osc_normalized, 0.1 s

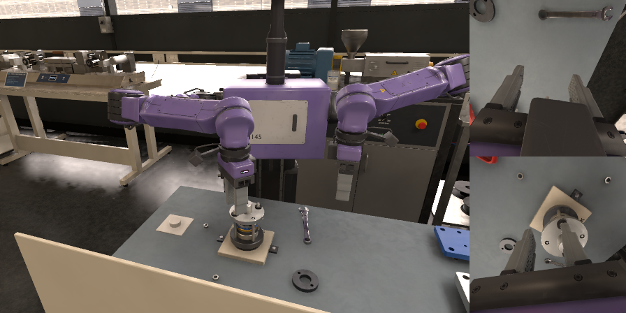R 461 -105 159, 0 1 -100, -88 -48 0, 39. L 396 157 171, 0 0 -100, -97 26 0, 70. Base. Camera 1064 -57 557, -91 -7 -41, -7 100 -2

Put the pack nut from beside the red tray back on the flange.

[0.101, -0.060, -0.068, -0.003, -0.003, -0.028, 0.16, 0.000, 0.000, 0.000, 0.000, 0.000, 0.000, -0.48, 0.000, 0.000, 0.000]
